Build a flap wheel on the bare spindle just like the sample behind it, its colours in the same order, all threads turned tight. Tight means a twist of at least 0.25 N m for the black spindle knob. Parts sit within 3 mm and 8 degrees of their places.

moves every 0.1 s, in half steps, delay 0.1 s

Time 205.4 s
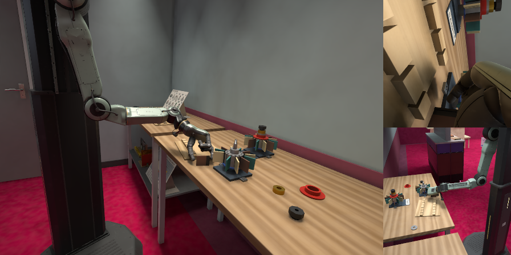C515 R519586448514570430599494515047t520511648i519601650m508552590r487549579e404537443

R493456500522520502500
R490456497526524499500
R491456495526524499500
R491454495526524499500
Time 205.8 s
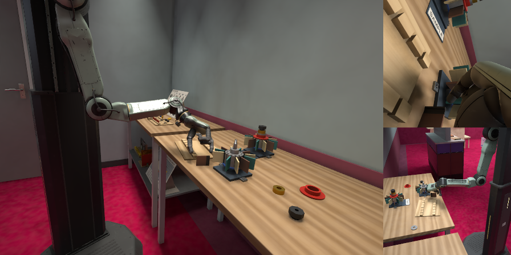C515 R517578449505581441600493499047t520511648i519601650m508552590r487549579e405537443

R491458495523524497500
R493470496517518499500
R497482498510510499500
R498492499
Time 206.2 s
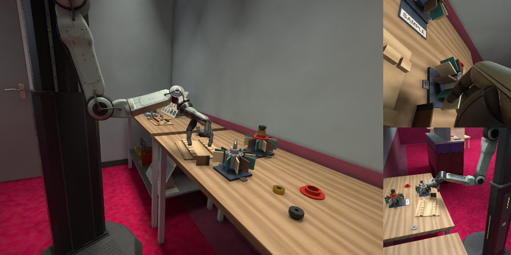C515 R515570448499589455598493484047t520511648i519601650m508552590r487549579e407536443

R498498499500502500500
hold
hold
Ri500501500
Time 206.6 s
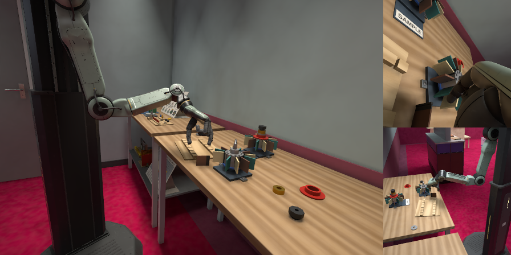C515 R514570448498589455598493482047t520511648i519601650m508552590r487549579e407536443

Rt500496501i502505500m499501507
Rt500488501i506514500m498508529
Rt500482500i507515500m498537552
Rt500482498i507517498m498564548
Ri506511499m502561526
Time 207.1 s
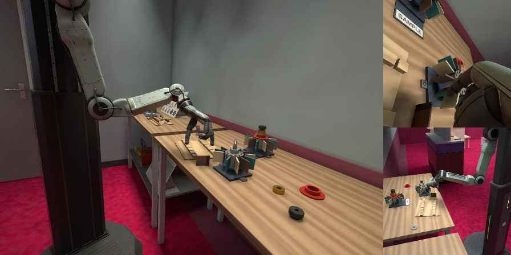C515 R514570448498589455598493482092t520492649i527619650m504588644r487549579e407536443

Rm504533505
Rm502514500
Rt500499500m501506500
hold
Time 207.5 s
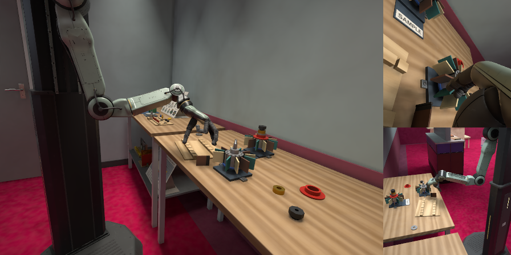C515 R514570448498589455598493482115t519487647i530625649m508625650r487549579e407536443

hold
R499498497505506499500t500505501i500496501m500499500
R498496496508512498500t500509501i500493501m500496500
R496494495509516496500t500511501i500490501m500492500
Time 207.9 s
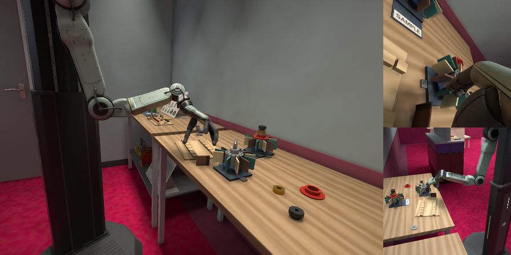C515 R514569448497591459597493478111t520492649i530621650m508624650r487549579e407536443

R496494495511516497500t500510500i500490500m500490500
R496494495512516496500t500510500i500490500m500490500
R496494495510518495500t500510500i500490500m500490500
R496494495510520495500t500511500i500490500m500489500
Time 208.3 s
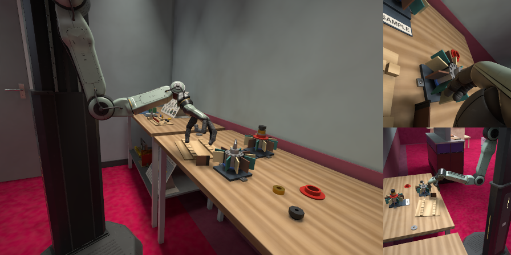C515 R513568447496594467593492464085t520505649i530607650m508611650r487549579e408536443

R496494495511520493500t500511500i500490500m500489500
R494494494511518493500t500511500i500490500m500489500
R494496494510518495500t500509500i500490500m500489500
R494496494510518495500t500509500i500489500m500489500
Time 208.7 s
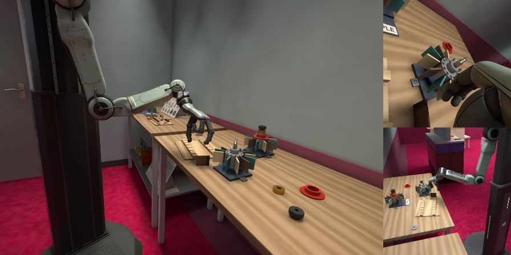C515 R512567446496597476586491450057t520519649i530594650m508597650r487549579e408536443

R496496495510518492500t500509500i500489500m500490500
R497498493510518492500t500509500i500489500m500490500
R499502495510518492500t500509500i500489500m500490500
R499504495510518492500t500510500i500493500m500489500
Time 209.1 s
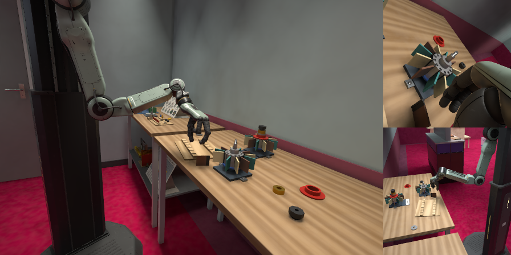C515 R511567446500599484577490438033t520530649i530580650m508583650r487549579e407536442

R499506495508518491500t500510500i500493500m500493500
R501508494508518491500t500504500m500495500
R503510495508518491500t500503500m500496500
R505510496509518489500t500503499i500497499m500497499
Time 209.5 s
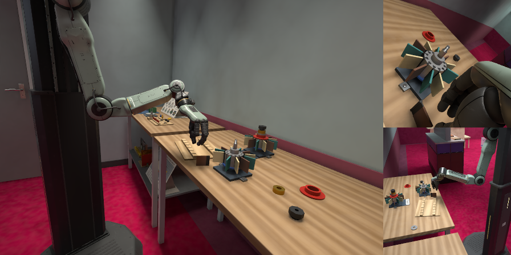C515 R512569445506599491566489425016t520538649i530573650m508574650r487549579e407536442

R503510495507518488500t500501500i500500499m500498500
R503512495506518490500t500501500
R502512497506518490500
R502510497504518489500
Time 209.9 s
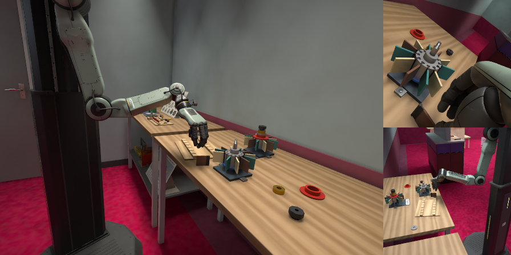C515 R513571444514599495553489416014t520540649i530573649m508573650r487549579e406536442

R502510497504518489500
R503510495505518487500
R503510495505518487500
R502512497504518489500
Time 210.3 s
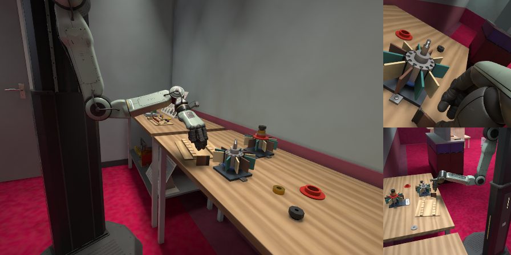C515 R514573443522598497541488410014t520540649i530573649m508573650r487549579e406537442

R504512498503518488500
R504510498503518488500
R502510497503518488500
R502508497502514489500
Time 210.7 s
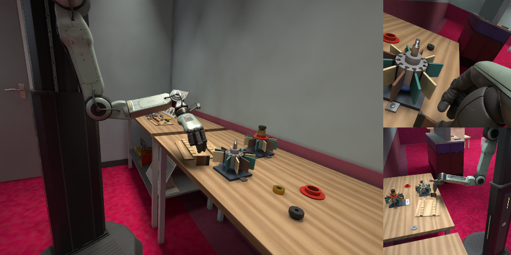C515 R515576442530595495527487405014t520540649i530573649m508573650r487549579e406537442

R502508497501512491500
R501506498502510492500
R501506498501508494500
hold
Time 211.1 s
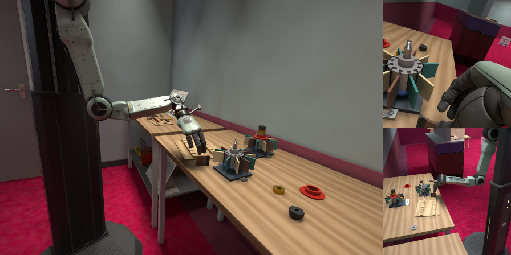C515 R516577442536593494518486403014t520540649i530573649m508573650r487549579e406536443

R500500500
hold
hold
R500518500
R500536500
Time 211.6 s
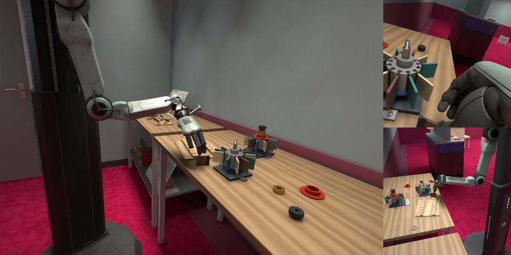C515 R516579442536593493518486403014t520540649i530573649m508573650r487549579e406536443

R498538499
R498528499
R500516500
R500504500
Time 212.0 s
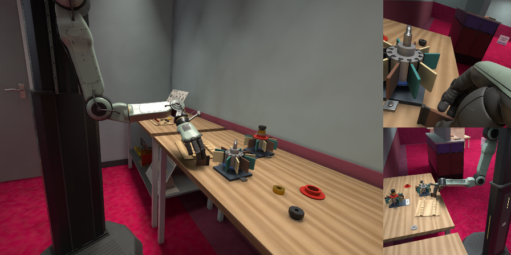C515 R516586441536593493518486403014t520540649i530573649m508573650r487549579e406536443

R500498500500502500500
hold
hold
Rt500502500m500498500
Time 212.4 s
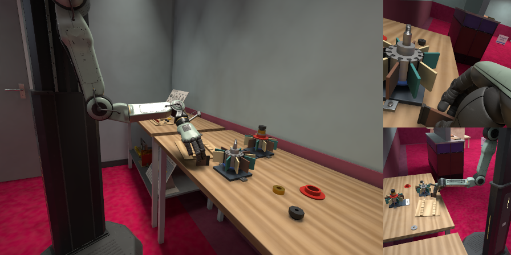C515 R516585441536593493517486402014t520540649i530573649m508573650r487549579e406536443

Rt500505500i500497501m500494500
hold
Rt499505500i500495500m500494500
Rt499505500i500493500m500494500
Rt500505500
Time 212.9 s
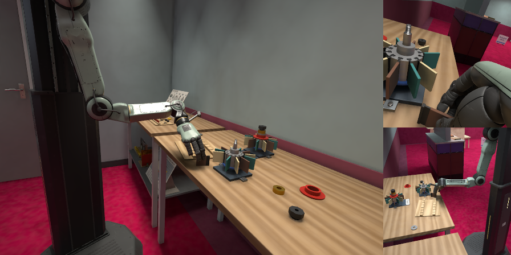C515 R516585441536593493517486402003t520545649i530569650m508566651r487549579e406536443

Rt500503499i500498499m500498499
Rt501510496i499497498m500496497r500500498
Rt501515494i499494497m499494496r500500496
Rt502516494i499493497m499492496
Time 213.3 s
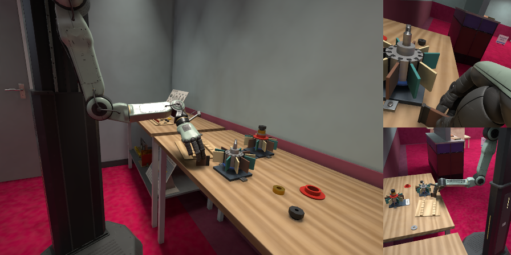C515 R516585441536593493517486402001t520546649i531567650m508565650r487549578e406536443

Ri499492497r500500497
Rr500500497
Rr500500497
Rr500501497
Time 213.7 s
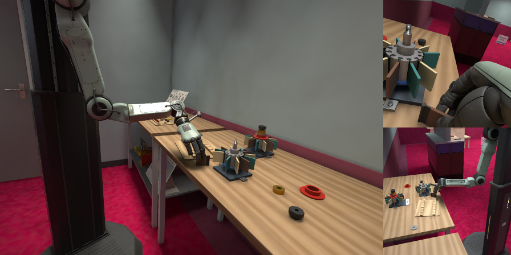C515 R516585441536593493517486402000t520546648i531566650m508565650r487549574e406536443

Rr500501497
hold
Rr500501497
R500498500
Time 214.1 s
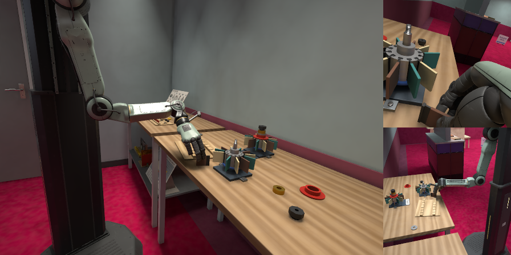C515 R516585441536593493517486402000t520546648i531566650m508565650r487550570e406536443

R500482500
R500460500r500501498
R498436499500498500500
R500416496
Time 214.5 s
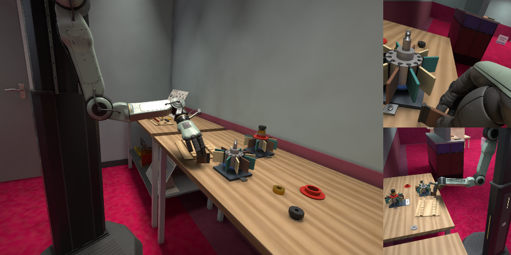C515 R516579442536593493517486402000t520546648i531566650m508565650r486551567e406536443

R502406485500496500500
R508410472502490501500
R526442448503480502500
R548474428503472502500
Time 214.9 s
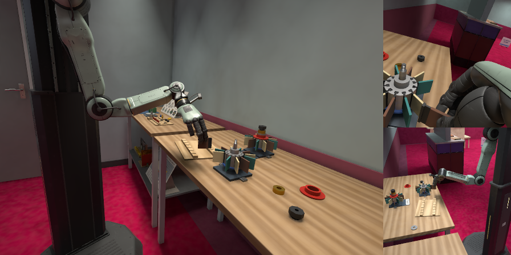C515 R517560437536593497524488404000t520546648i531566650m508565650r486551567e407536441

R564492429502474501500
R572498443503480499500
R558508462501486498500
R534516478501492498500
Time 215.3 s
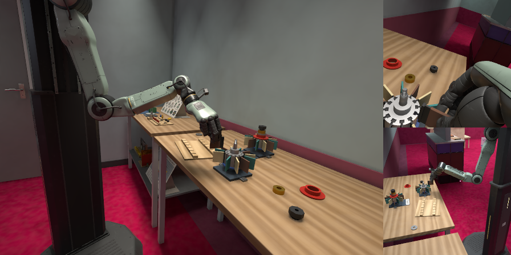C515 R531558423534594506541490409000t520546648i531566650m508565650r486551567e414535438

R514512492
hold
R500500500
hold
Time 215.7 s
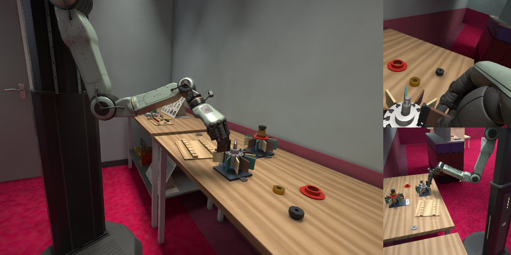C515 R534560422534594507543491410000t520546648i531566650m508565650r486551567e415535438

hold
R500506500497498501500
R500510500497494501500
R500510500500494500500
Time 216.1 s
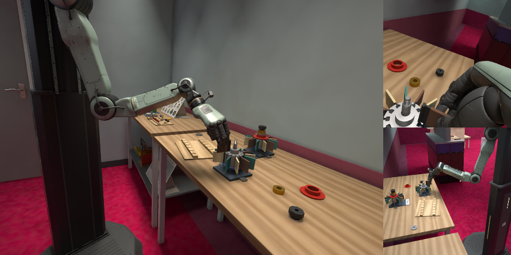C515 R534561422534594506544490411000t520546648i531566650m508565650r486551567e415535438

R501510498
R501510498
R500510500
R500512500
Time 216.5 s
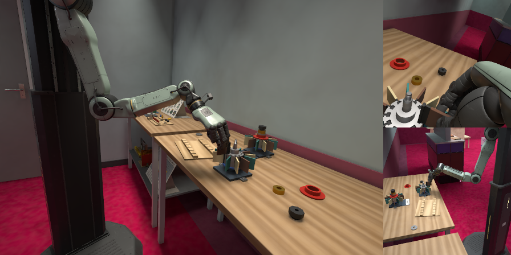C515 R534563421534594507546490412000t520546648i531566650m508565650r486551567e414535437

R500510500
hold
R500502500
hold
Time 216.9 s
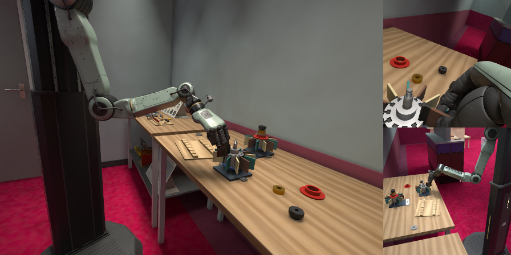C515 R534565421534594507546490412000t520546648i531566650m508565650r486551567e414535437

hold
R497514501
R497530501
R500538500
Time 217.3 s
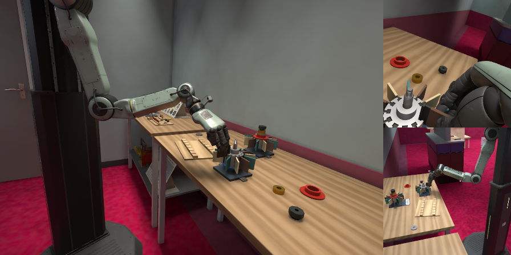C515 R534567422534594507546490412000t520546648i531566650m508565650r486551567e413535437

R500538500
R500530500500498500500
R501518498
R501508498500496500500
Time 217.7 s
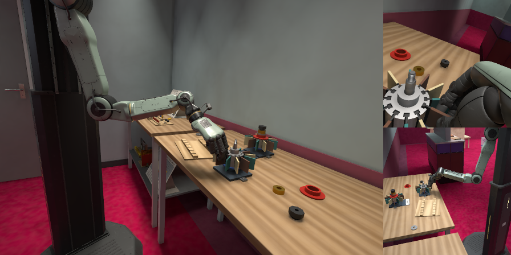C515 R534575422534594507547490412000t520546648i531566650m508565650r486551567e412536437

R501502498500492500500
hold
R499500497
hold
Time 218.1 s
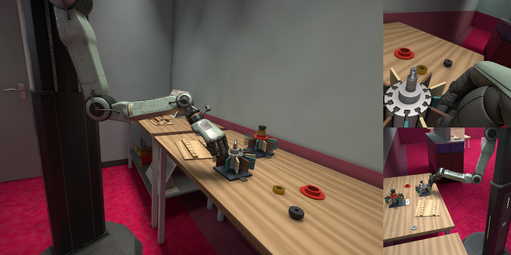C515 R534575421534594508550490414000t520546648i531566650m508565650r486551567e411536437

hold
Rt501512496i498494498m500494497
Rt500504499i499498499m500498499
Rt500499500i500501500m500501500
hold
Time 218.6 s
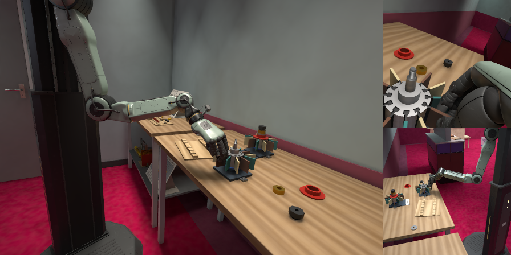C515 R534575421534594508550490414002t520545649i531567650m508566650r486551567e411536437

Ri500501500m500501500
Rt500499500i500501500
Rt500497500i500503500m500503500
Rt500494500i500505500m500507500r500499504
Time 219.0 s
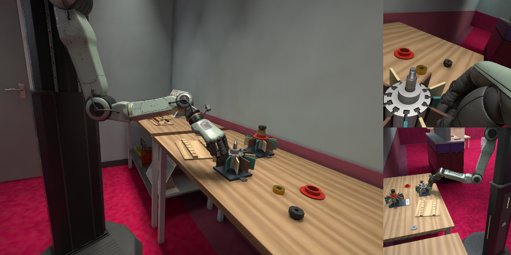C515 R534575421534594508550490414006t520543649i531569650m508567650r486551567e411536437

Rt500496500i500504500m500506500r500498506
Ri500502500r500499506
R500496500m500500499r500499507
R500478500r500499506
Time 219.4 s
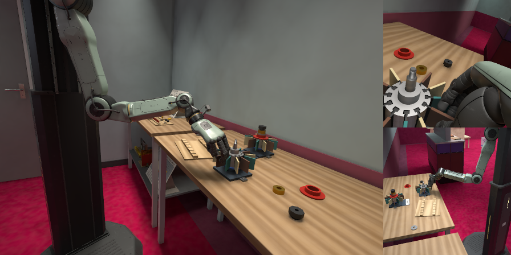C515 R534575421534594508550490414014t520540649i531573650m508573650r487549574e411536437

R496454500r500499505
R486430496
R474414493
R469408493
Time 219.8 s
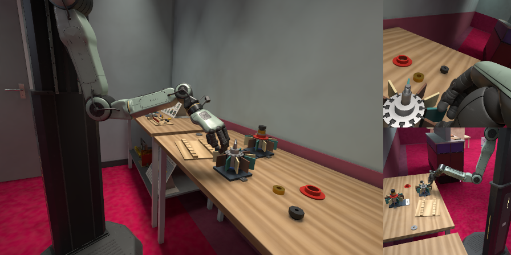C515 R530558420534594508550490414014t520539649i531573650m508572649r487548579e411536437

R470414491
R478438494
R488464497
R497484498
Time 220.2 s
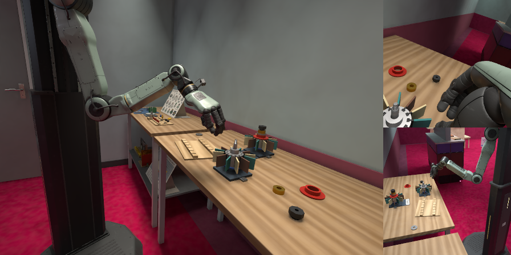C515 R526546419534594508550490414014t520539649i531573650m508572649r487548579e411536436

hold
R500500500
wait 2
B506500505
B517500513
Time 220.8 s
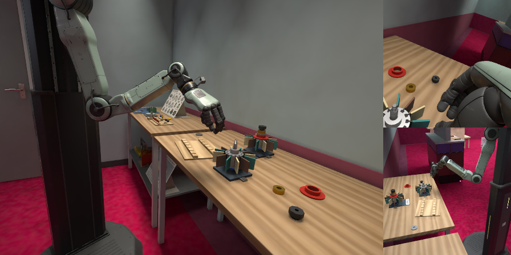C515 R526546419534594508550490414014t520539649i531573650m508572649r487548579e413536436

B529501521
B539501529
R507504497 B547501534
B552502538
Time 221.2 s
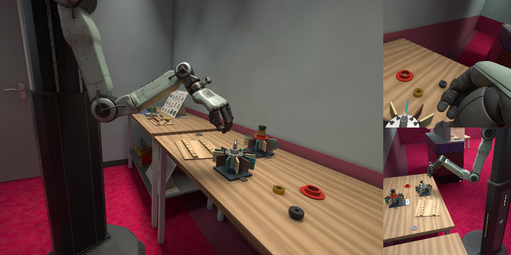C515 R539546420533594511556490418014t520539649i531573650m508572649r487548579e426536428

B555502540
B554502538
B550502536
B543501531
